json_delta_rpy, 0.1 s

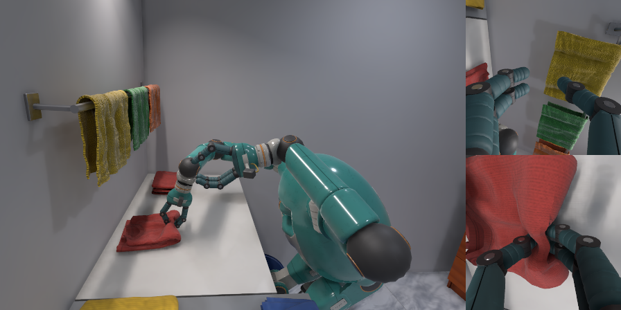R 585 12 818, 26 0 -96, -96 -11 -26, 0, tips 0 -13 145, 12 4 147, -12 4 146. L 483 256 1129, 96 -2 -26, 26 10 96, 35, tips 0 26 146, 12 -25 147, -12 -26 147. Base. Camera 474 868 1356, -11 -95 -29, -99 10 6

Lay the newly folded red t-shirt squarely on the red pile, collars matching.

{"right": {"position": {"x": 1.1, "y": 0.0, "z": 6.9}, "rotation": {"roll": 0.0, "pitch": -0.5, "yaw": 0.0}}}
